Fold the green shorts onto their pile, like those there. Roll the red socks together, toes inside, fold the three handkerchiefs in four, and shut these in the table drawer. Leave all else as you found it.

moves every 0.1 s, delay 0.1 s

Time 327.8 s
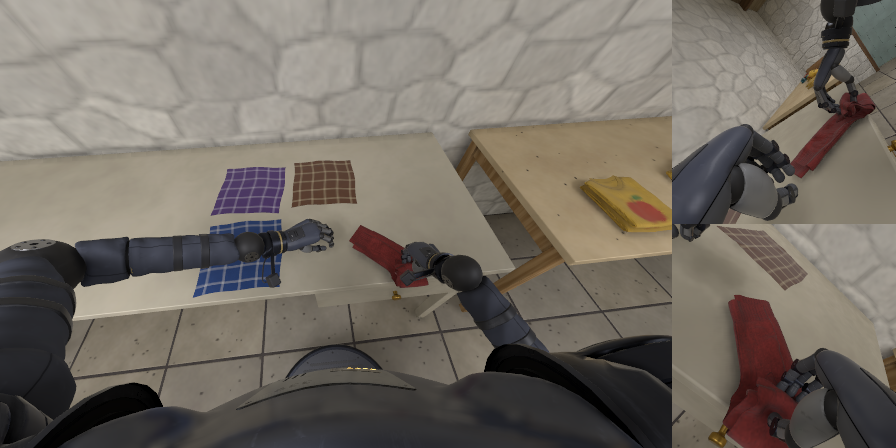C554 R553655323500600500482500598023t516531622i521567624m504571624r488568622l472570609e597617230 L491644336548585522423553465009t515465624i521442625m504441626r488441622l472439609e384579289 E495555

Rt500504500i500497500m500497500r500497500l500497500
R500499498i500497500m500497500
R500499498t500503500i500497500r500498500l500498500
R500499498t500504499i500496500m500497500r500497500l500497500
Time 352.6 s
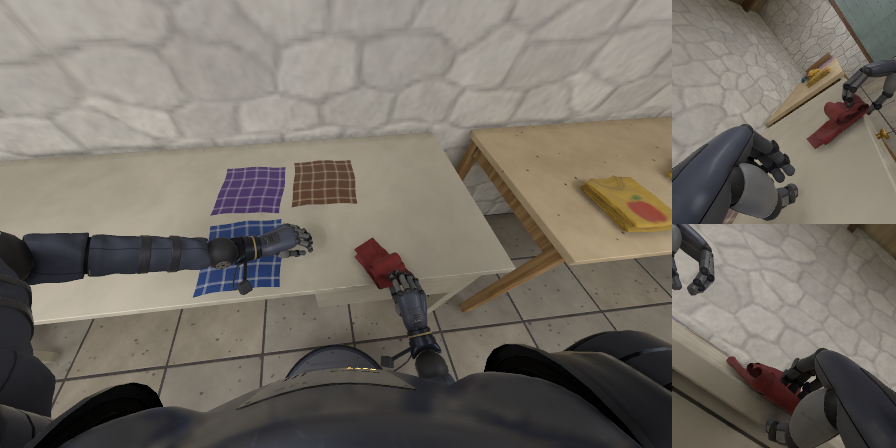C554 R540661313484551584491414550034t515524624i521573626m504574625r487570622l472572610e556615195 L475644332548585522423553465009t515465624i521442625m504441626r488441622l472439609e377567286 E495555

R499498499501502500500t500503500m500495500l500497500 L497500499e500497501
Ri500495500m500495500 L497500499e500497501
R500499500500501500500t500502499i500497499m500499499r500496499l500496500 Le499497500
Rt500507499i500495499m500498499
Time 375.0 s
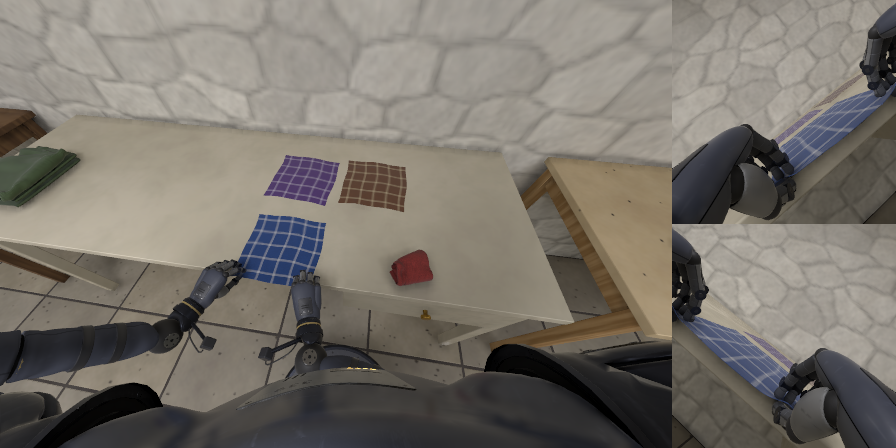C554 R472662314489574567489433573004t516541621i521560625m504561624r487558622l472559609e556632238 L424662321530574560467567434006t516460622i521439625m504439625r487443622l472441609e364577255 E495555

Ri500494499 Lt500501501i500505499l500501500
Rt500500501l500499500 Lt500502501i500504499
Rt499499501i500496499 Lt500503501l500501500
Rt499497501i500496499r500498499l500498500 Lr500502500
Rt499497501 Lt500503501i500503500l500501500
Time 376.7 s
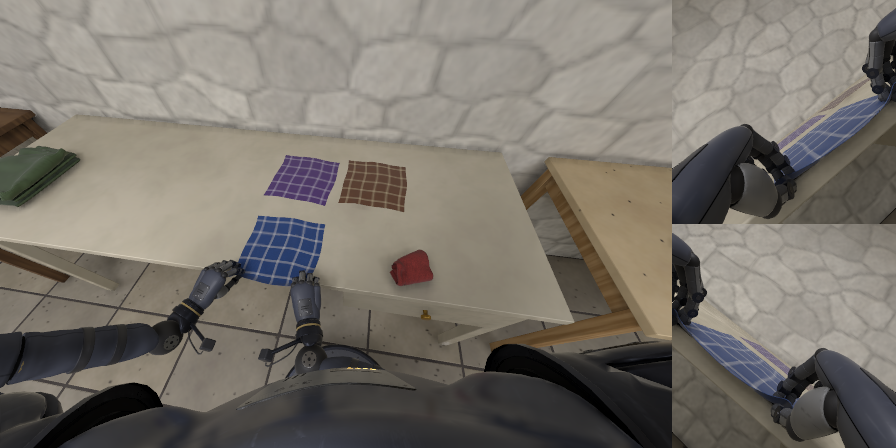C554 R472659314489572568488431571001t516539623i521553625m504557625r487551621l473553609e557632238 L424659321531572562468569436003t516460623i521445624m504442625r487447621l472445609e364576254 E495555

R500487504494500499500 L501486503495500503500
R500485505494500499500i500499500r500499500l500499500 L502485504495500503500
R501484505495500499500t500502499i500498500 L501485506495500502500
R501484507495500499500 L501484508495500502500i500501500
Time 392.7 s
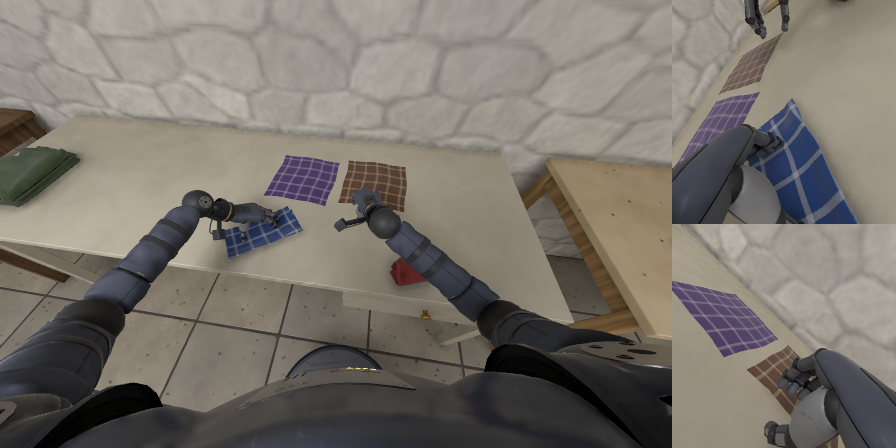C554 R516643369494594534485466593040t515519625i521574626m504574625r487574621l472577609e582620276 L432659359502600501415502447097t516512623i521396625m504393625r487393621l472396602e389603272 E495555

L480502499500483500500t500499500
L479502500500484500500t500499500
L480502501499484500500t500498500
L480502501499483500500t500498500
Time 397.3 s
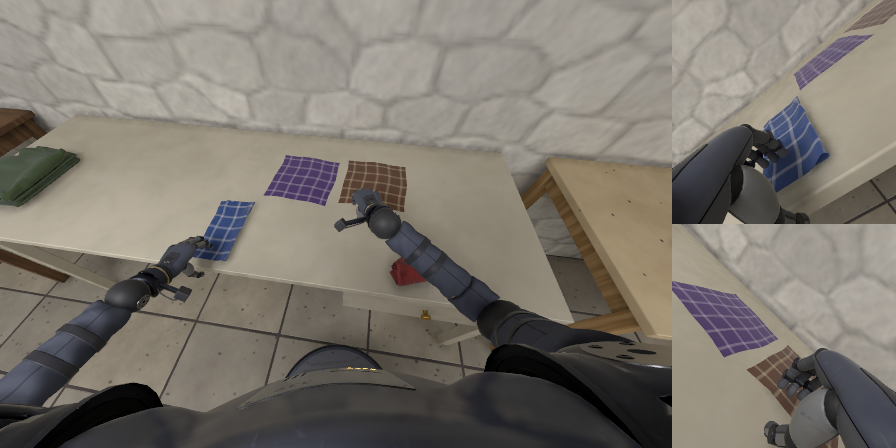C554 R516643369494594534485466593040t515519625i521574626m504574625r487574621l472577609e582620276 L396659332505594534485534407069t515496625i521413625m504412625r488412621l473410609e373595220 E495555

L500508500t500499500i500500501m500501500
L500507500499500500500t500498500i500501500m500501500
L500506500i500502500m500503500r500503500l500502500
L500504499501500500500i500501500m500501500
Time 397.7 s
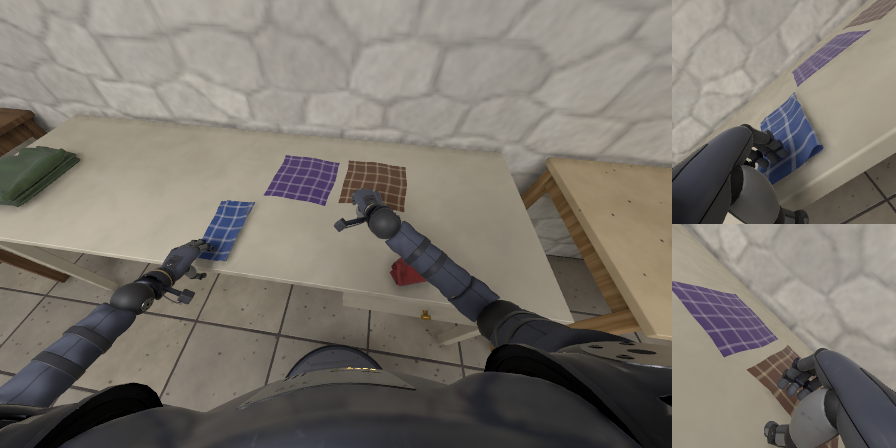C554 R516643369494594534485466593040t515519625i521574626m504574625r487574621l472577609e582620276 L395662332505594533485534407065t515493625i521414625m504414625r488412621l473411609e374596221 E495555

L500502497502500499500t500493500i500504500m500503500r500507500l500506500
L500502496502500499500t500496500i500503500m500504500r500503500l500503500
L499501496503500500500t500500499i500501500m500501500r500504500l500504500
L499501496503500500500t500496500i500504500m500503500r500504500l500504500
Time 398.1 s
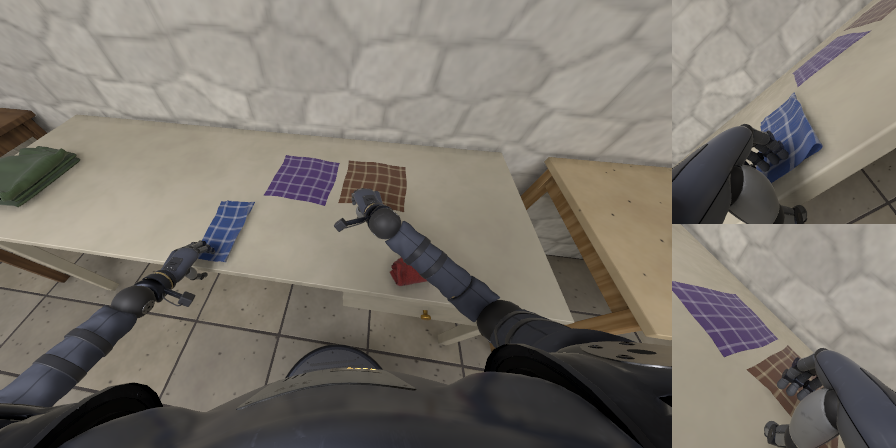C554 R516643369494594534485466593040t515519625i521574626m504574625r487574621l472577609e582620276 L395662331506593536486537408058t515488625i521417625m504415625r488418621l473417609e375596219 E495555

L500501497503500499500i500505500m500505500r500504500
L500501497504500499500t500495500i500505500m500505500
L500501496504500500500t500496500i500505500m500505500r500503500l500503500
L499501496504500500500t500496500i500505500m500505500
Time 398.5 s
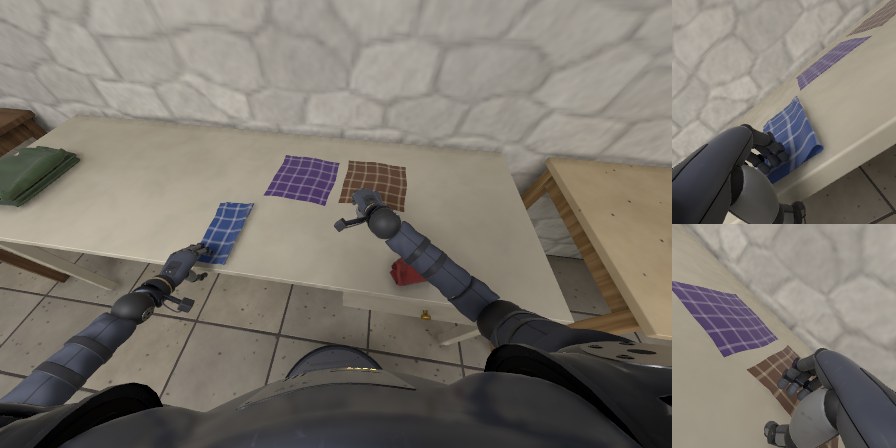C554 R516643369494594534485466593040t515519625i521574626m504574625r487574621l472577609e582620276 L395663330507591542486542410050t515484624i521421625m504419625r488422622l473420609e376597216 E495555

L499501496504500499500t500496500i500505500m500505500r500504500l500504500
L499501497504500499500t500496500i500505500m500505500
L499501497505500499500t500496500i500505500m500505500r500505500l500504500
L499501496505500499500t500496500i500505500m500506500
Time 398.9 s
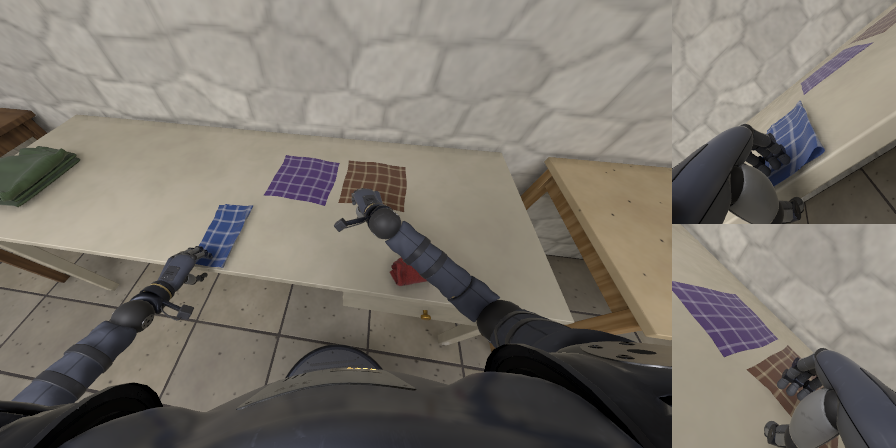C554 R516643369494594534485466593040t515519625i521574626m504574625r487574621l472577609e582620276 L395662329508588548486548413040t515480624i521426626m504424626r488426622l473425609e377597214 E495555

L500501496505500499500t500496500i500506500m500506500r500505500l500504500
L500501496506500499500t500496500m500506500r500503500
L500501496506500499500i500503499m500502499r500505500l500505500
L500501496506500499500t500493499i500505499m500503499r500505500l500505500
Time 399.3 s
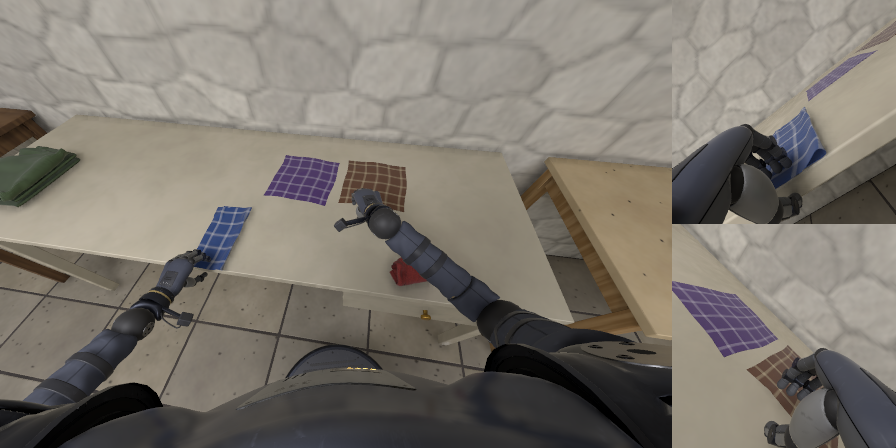C554 R516643369494594534485466593040t515519625i521574626m504574625r487574621l472577609e582620276 L395662327509583555487556418030t515475625i521431626m504429626r488432622l472429609e378598212 E495555

L500501497507500499500t499495500i500506500m500506500l500504500
L499501497509500499500i500504500m500505500
L499501496509500499500t500497500i500505500m500505500r500503500l500503500
L499501496510500498500t500499500i500503500r500503500l500504500
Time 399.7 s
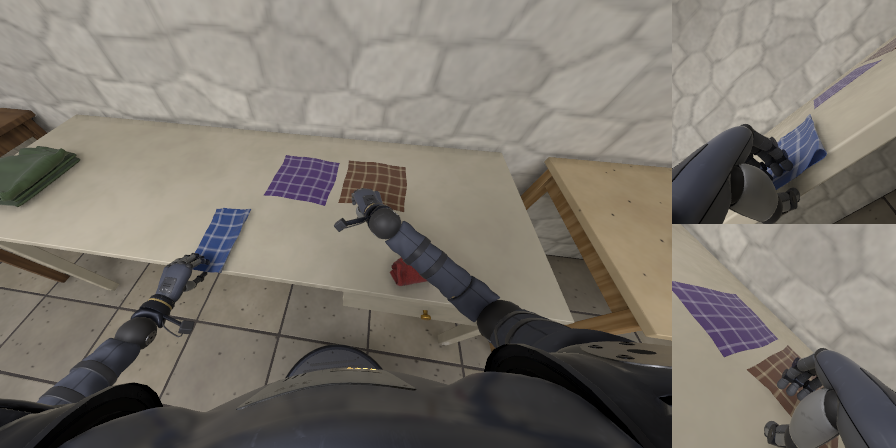C554 R516643369494594534485466593040t515519625i521574626m504574625r487574621l472577609e582620276 L395662326510576565488565425021t515470624i521435626m504434626r488436622l472434609e380600211 E495555

L500501497511500498500t501496499i500504499m500502499r500504500l500505500
L500499499502500500500t500498500i500504500m500503500r500502500l500502500
L500495500492500501500t500496500i500506500m500505500r500505500l500505500
L500495500495500501500r500505500l500505500
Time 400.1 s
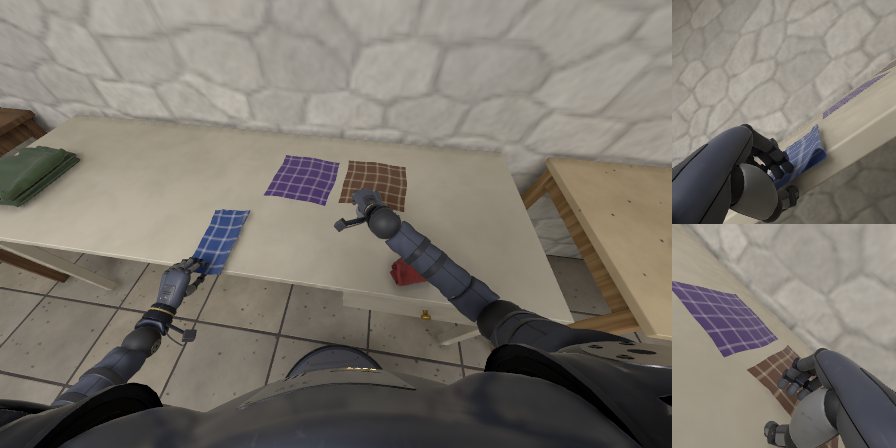C554 R516643369494594534485466593040t515519625i521574626m504574625r487574621l472577609e582620276 L394662325511571570489570430014t515467624i521439626m504438625r488440622l472439609e381600210 E495555

L500497500503500500500t500496500i500507499m500505500r500505500l500505500
L500499500505500499500t500496500i500506500m500505500r500505500l501505500
L500499500t500496500i500506500m500505500r500505500l501505500
Lt500496500i500506499m500505500r500505500l500505500
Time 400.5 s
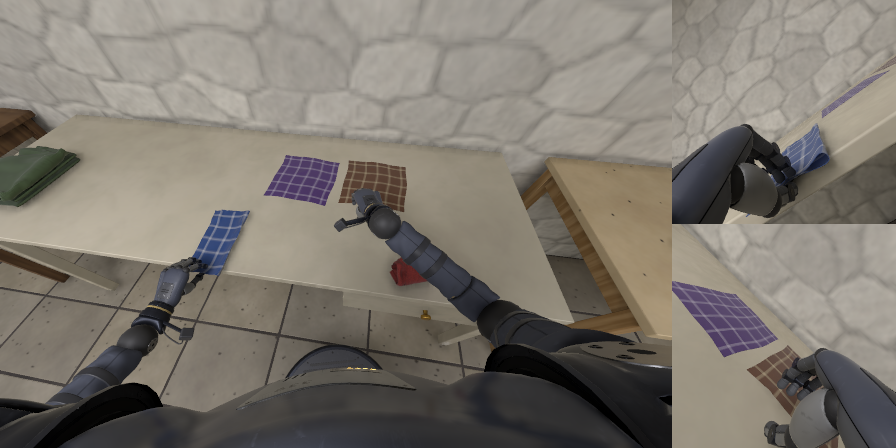C554 R516643369494594534485466593040t515519625i521574626m504574625r487574621l472577609e582620276 L394661325511570571489571431003t515463624i521445626m504444625r488447622l472446609e381601210 E495555

Lt500495500i500508498m500505500r500505500l500505500
L500496501498500501500t500494500i500503499m500506500
L500492502495500501500t500492499m500507499
L500489503493500501500t500492497i499506498m500502498
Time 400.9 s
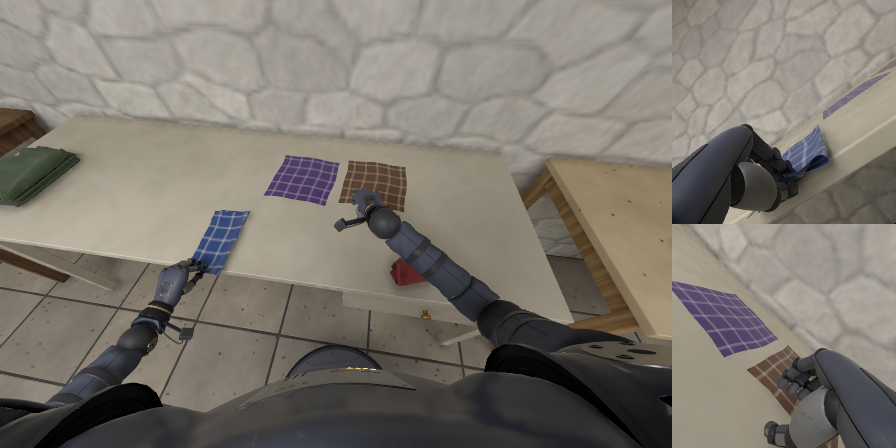C554 R516643369494594534485466593040t515519625i521574626m504574625r487574621l472577609e582620276 L394659325511571569489570429000t515462626i522448626m504450626r488453622l472451609e380599209 E495555

L501486504494500501500t501487496i499508497m500502498
L502484504494500501500t501483494i499510496m501503498
L501484506495500501500
L501484508496500501500
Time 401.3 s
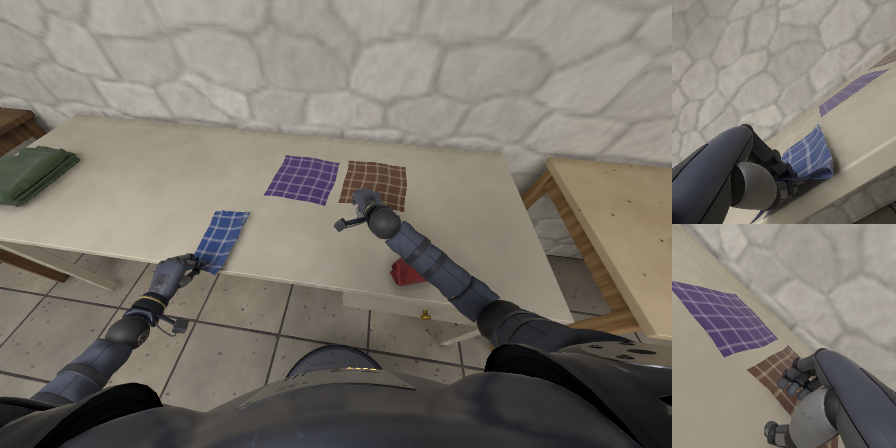C554 R516643369494594534485466593040t515519625i521574626m504574625r487574621l472577609e582620276 L395654327510578562488563423000t515461626i522451625m504451625r488453622l472451609e378596209 E495555

L501485509496500500500
L501490507497500500500
hold
L500499500
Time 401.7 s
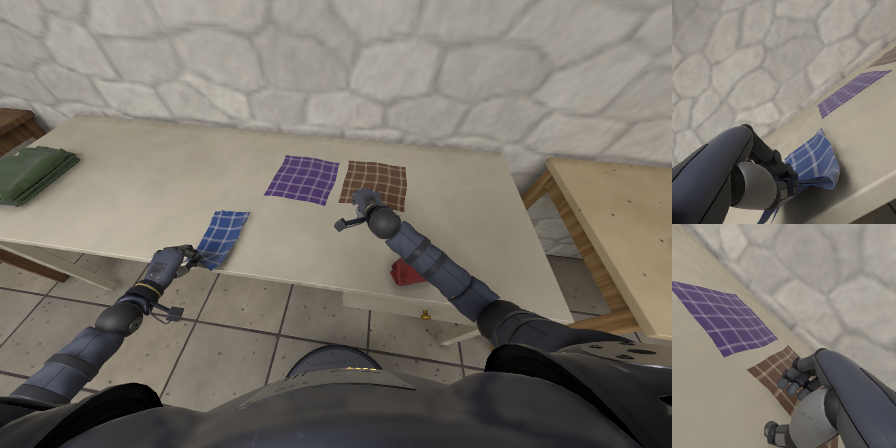C554 R516643369494594534485466593040t515519625i521574626m504574625r487574621l472577609e582620276 L395649330509581558487559420000t515461626i522451625m505451625r488453622l472451609e377595210 E495555

hold
hold
hold
L501494506497500501500
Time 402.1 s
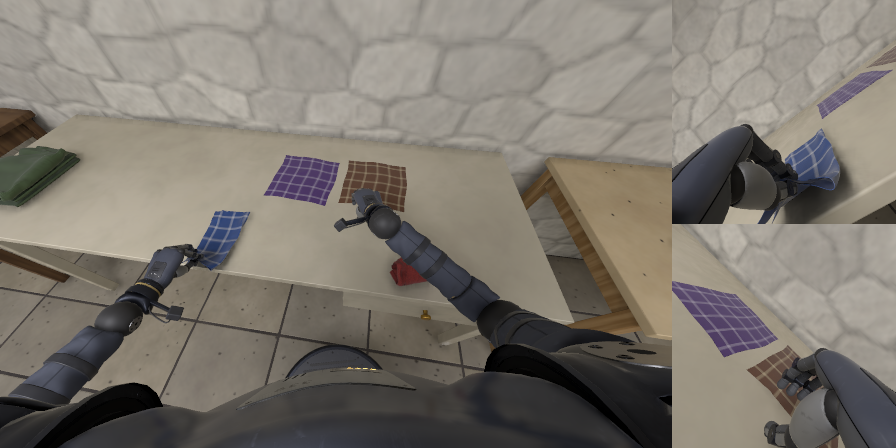C554 R516643369494594534485466593040t515519625i521574626m504574625r487574621l472577609e582620276 L395649330509581558487559420000t515461626i522451625m505451625r488453622l472451609e377595210 E495555

L502488512493500501500
L502485515491500501500
L502486515491500501500
L503487516491500501500
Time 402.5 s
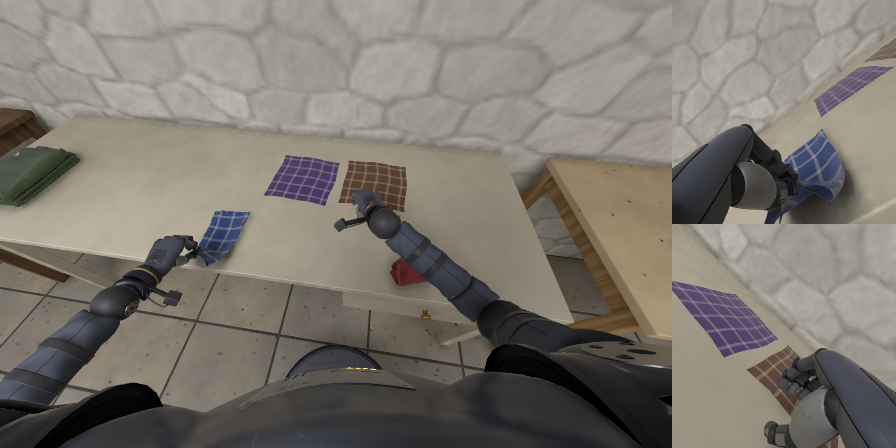C554 R516643369494594534485466593040t515519625i521574626m504574625r487574621l472577609e582620276 L396643335508587548486549414000t515461626i522451625m505451625r488453622l472451609e374593216 E495555

L503489517490500502500
L503491518489500502500e493499527
L502492518488500502500
L502493517487500502500
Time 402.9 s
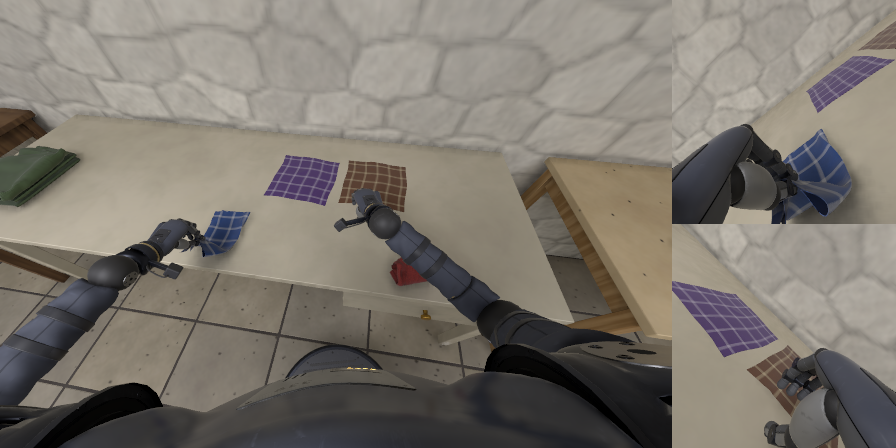C554 R516643369494594534485466593040t515519625i521574626m504574625r487574621l472577609e582620276 L397640342505594533485534407000t515461626i522451625m505451625r488453622l472451609e370592227 E495555

L502494517487500502500
L503495518488500502500
L503496519488500502500
L503498519488500502500
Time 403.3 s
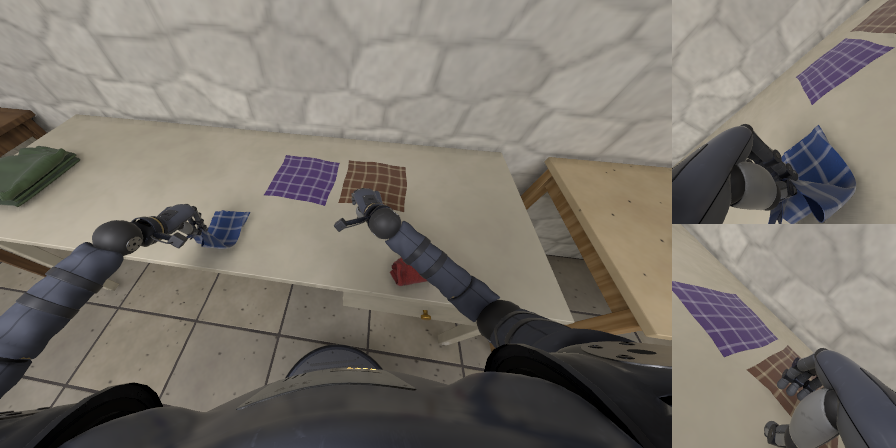C554 R516643369495594534485466593040t515519625i521574626m504574625r487574621l472577609e582620276 L398638349502599515484515402000t515461626i522451625m505451625r488453622l472451609e370593242 E495555

L503499519488500502500
L503501520488500501500
L503503520489500502500
L503505520489500502500
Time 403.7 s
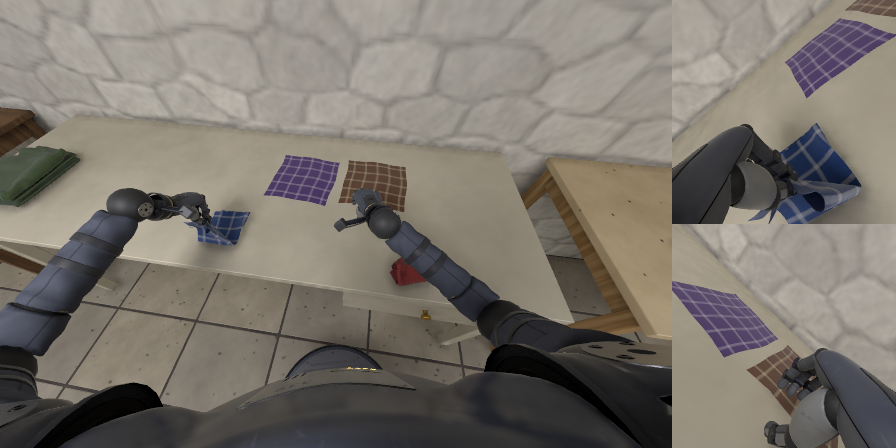C554 R516643369495594534485466593040t515519625i521574626m504574625r487574621l472577609e582620276 L399638357500600497484497401000t514461625i522451625m505451625r488453622l472451609e375595258 E495555

L503506520489500502500
L503507519490500502500
L503507517491499501500
L502504510495499501500
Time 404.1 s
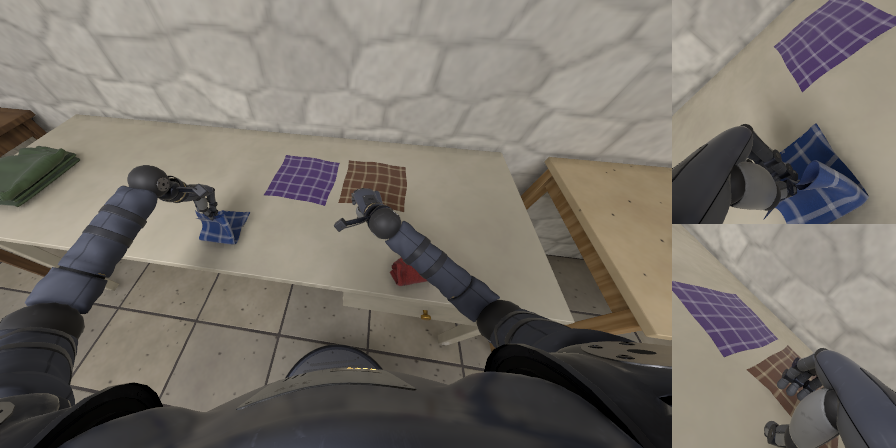C554 R516643369494594534485466593040t515519625i521574626m504574625r487574621l472577609e582620276 L401641365498598481485481403000t514461625i522451625m505451625r488453622l472451609e383596273 E495555

hold
hold
hold
hold
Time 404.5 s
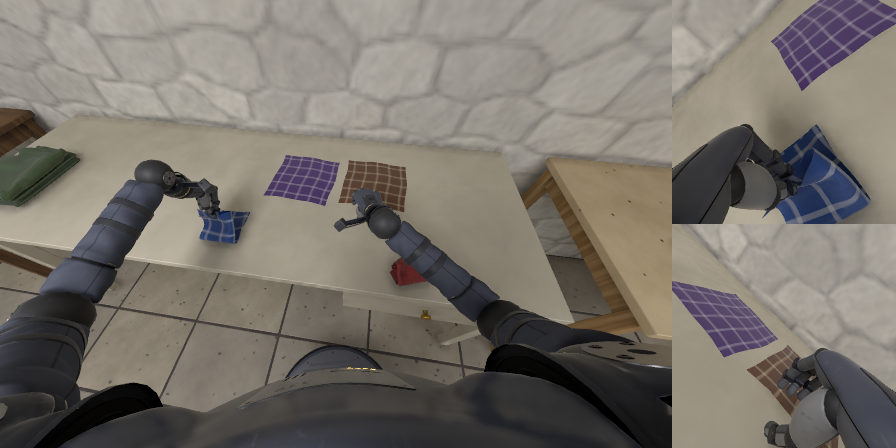C554 R516643369494594534485466593040t515519625i521574626m504574625r487574621l472577609e582620276 L401641366497598480485480403000t514461625i522451625m505451625r488453622l472451609e383596274 E495555

L500500501
hold
hold
L501505505499501500500
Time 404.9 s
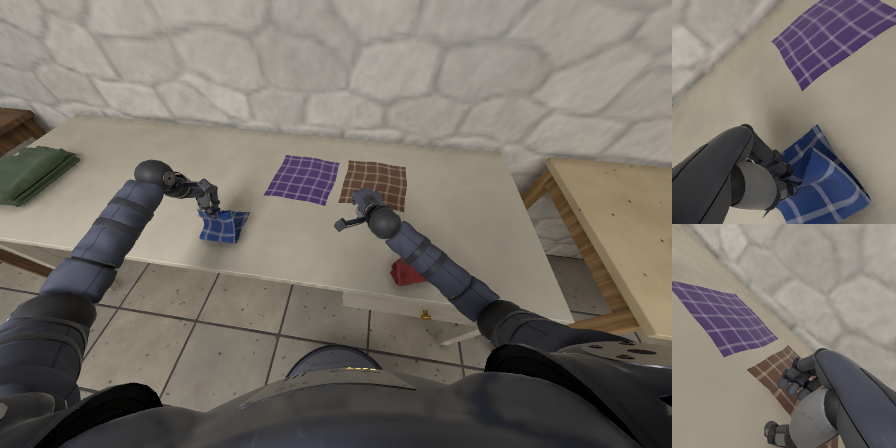C554 R516643369494594534485466593040t515519625i521574626m504574625r487574621l472577609e582620276 L401642366497598480485480403000t514461625i522451625m505451625r488453622l472451609e383596274 E495555

L502511510498501500500
L502514513498500500500
L502515512
L502514509501500500500
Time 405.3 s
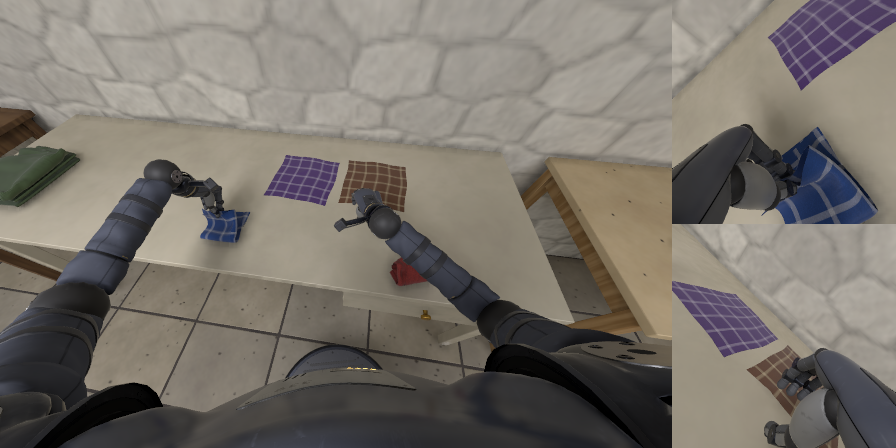C554 R516643369494594534485466593040t515519625i521574626m504574625r487574621l472577609e582620276 L401646370497597477485477404000t514461625i522451625m505451625r488453622l472451609e387596278 E495555

L501512506503500500500
L500512504505500500500
L500512503507500499500
L500511503507500499500
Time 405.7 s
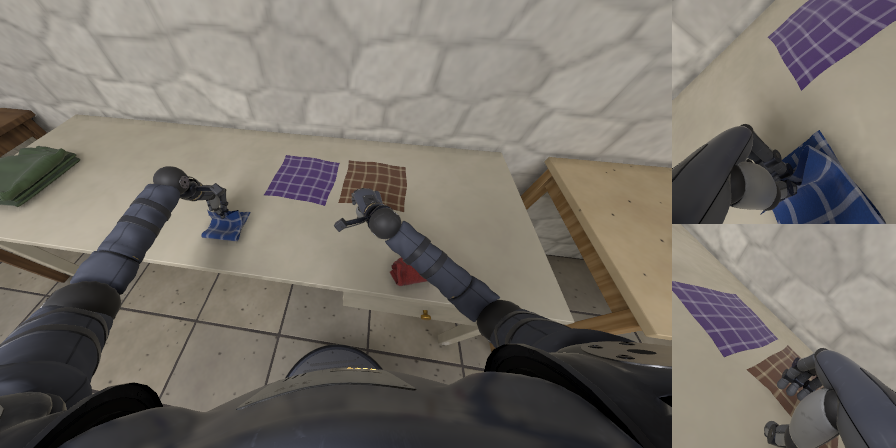C554 R516643369494594534485466593040t515519625i521574626m504574625r487574621l472577609e582620276 L402653373498599484484484403000t514461625i522451625m505451625r488453622l472451609e390599278 E495555

L500510502506500499500
L500505501504500500500
L501502499
hold
